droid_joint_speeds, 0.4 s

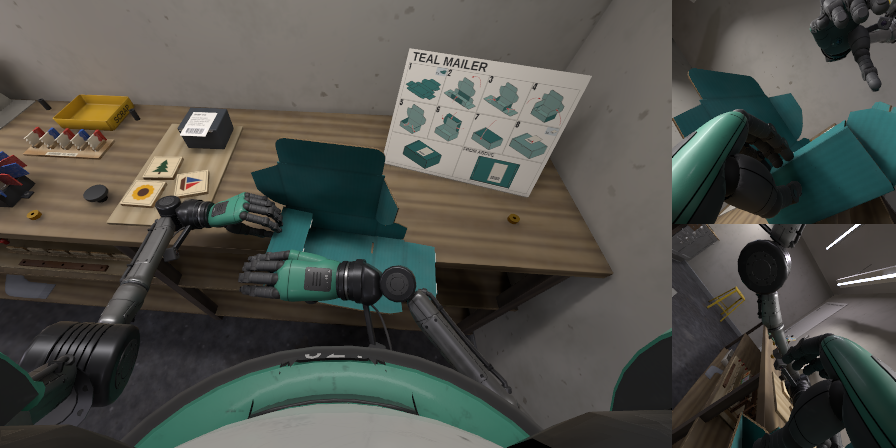R joints -15 16 -32 123 67 -50 -81, 255 105 979, 29 60 -74, -13 80 59, 88, tips 15 -5 124, 21 98 125, 4 99 125, -13 100 122, -27 98 105. L joints 20 19 -6 58 108 -99 -104, 413 136 926, -4 -80 -60, 4 60 -80, 23, tips 15 -28 124, 21 -66 125, 4 -66 125, -13 -66 122, -27 -67 110. Torso joints 390. Base. Head -1 55. Camera 76 -2 1437, 57 -1 -82, -2 -100 0

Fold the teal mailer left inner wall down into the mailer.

[0.16, -0.13, -0.34, -0.38, -0.10, 0.31, -0.07, 0.08, 0.000, 0.000, 0.000, 0.000, 0.000, 0.000, 0.000, 0.000, 0.000, 0.000, 0.000, 0.000, 0.000, 0.000, 0.000, 0.00, 0.00, 0.00, 0.00, 0.00, 0.00, 0.00, 0.92, 0.000, 0.000, 0.000, 0.000, 0.000, 0.000, -0.001, 0.003, -0.001, 0.000, 0.000, 0.000, 0.000, 0.000, 0.000, 0.000, 0.000, 0.000, 0.000, 0.00, 0.00]
